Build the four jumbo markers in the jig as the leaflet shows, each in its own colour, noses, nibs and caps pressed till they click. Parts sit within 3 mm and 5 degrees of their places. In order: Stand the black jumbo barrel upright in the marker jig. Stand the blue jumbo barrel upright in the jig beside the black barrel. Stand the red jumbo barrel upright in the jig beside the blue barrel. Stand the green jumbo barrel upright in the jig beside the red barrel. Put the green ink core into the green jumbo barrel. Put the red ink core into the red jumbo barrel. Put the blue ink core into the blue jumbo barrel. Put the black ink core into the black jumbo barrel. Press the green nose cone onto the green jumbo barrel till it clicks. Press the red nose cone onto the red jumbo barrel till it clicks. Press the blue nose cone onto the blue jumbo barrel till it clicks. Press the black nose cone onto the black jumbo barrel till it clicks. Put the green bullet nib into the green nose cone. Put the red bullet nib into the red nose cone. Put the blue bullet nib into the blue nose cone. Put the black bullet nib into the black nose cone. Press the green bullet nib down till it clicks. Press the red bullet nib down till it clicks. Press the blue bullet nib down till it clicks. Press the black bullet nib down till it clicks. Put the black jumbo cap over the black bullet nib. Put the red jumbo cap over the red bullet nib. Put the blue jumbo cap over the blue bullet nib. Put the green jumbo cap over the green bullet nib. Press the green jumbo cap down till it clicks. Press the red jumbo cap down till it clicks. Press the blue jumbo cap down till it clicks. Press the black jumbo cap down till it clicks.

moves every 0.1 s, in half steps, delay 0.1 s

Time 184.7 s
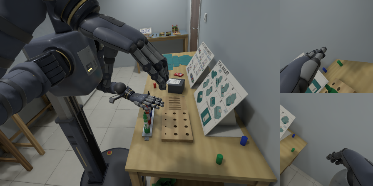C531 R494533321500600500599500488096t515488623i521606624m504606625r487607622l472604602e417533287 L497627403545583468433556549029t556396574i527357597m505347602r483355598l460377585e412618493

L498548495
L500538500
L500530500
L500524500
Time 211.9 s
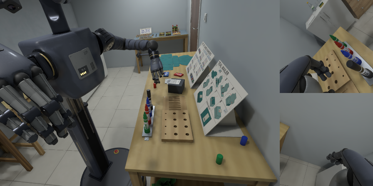C531 R457533298500600500591500458096t515488623i521606624m504606625r487607622l472604602e373533290 L515608464520598494515503599027t515474624i524432625m506432625r490460566l479461559e460563548

hold
B500500503
B500500511
B500500524
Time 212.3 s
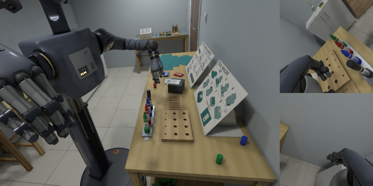C531 R457533298500600500591500458096t515488623i521606624m504606625r487607622l472604602e373533290 L516608464520598494515503599027t515474624i524432625m506432625r490460566l479461559e459563548

R502500502 L500500502 B500500537
R503500503 B500500548
B500500558
R501498502 L499500502 B500500565
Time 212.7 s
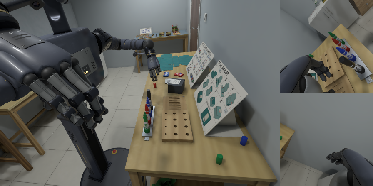C531 R470533304500600500595500468096t515488623i521606624m504606625r487607622l472604602e388533287 L511608476520598497505503600027t515474624i524432625m506432625r490460566l479461559e446564553

L499500502 B500500570
B500500573
R500500500 L499500502500498500500 B500500573
B500500571
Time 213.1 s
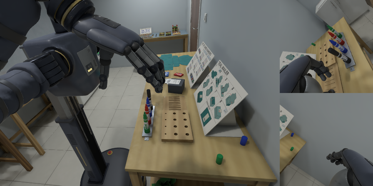C531 R495533322500600500599500489096t515488623i521606624m504606625r487607622l472604602e418533287 L498608498521598501483503599027t515474624i524432625m506432625r490460566l479461559e418564559

B500500567
B500500561
B500500552
L501500498 B500500541
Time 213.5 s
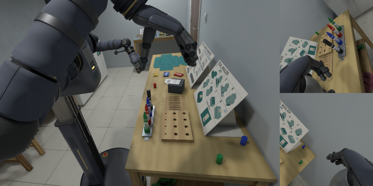C531 R515533343500600500600500510096t515488623i521606624m504606625r487607622l472604602e447533293 L481608516520598505462503593027t515474624i524432625m506432625r490460566l479461559e390564559

B500500529
B500500517
R499500496 L501500496500502500500
hold
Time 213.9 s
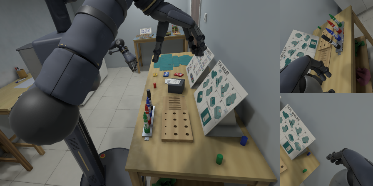C531 R523533354500600500598500519096t515488623i521606624m504606625r487607622l472604602e460533298 L472608523519598507453503588027t515474624i524432625m506432625r490460566l479461559e378564557

hold
hold
hold
R502500490 L501506510500498500500t500503500i500497500m500497500
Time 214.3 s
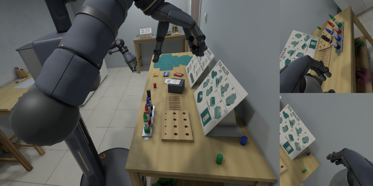C531 R523533354500600500598500519096t515488623i521606624m504606625r487607622l472604602e460533298 L473608523519598507454503589027t515474624i524432625m506432625r490460566l479461559e378564558

R505500473 L504512521499492501500t500504500
R508500451 L506516527497482503500t500503500
R512500434 L510520531496474504500
R510500432 L513522534494468506500
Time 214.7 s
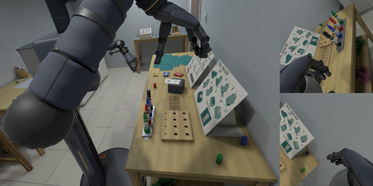C531 R524533348500600500598500519096t515488623i521606624m504606625r487607622l472604602e456533297 L474611527518598507448503585033t515477624i524429625m506429625r490460566l479461559e377565557

R509500442 L517522536494466506500
R507500461 L520522536494464506500
R506500478 L522524535496464504500
R503500492 L525524532496464504500
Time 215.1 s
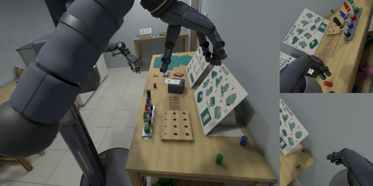C531 R526533335500600500598500519096t515488623i521606624m504606625r487607622l472604602e451535295 L477616534512599506428504569033t515477624i524429625m506429625r490460566l479461559e377566556

L528522529494464506500e519488512
L530522526494466506500
R500500500 L533522524496466507500
L536522518496464507500
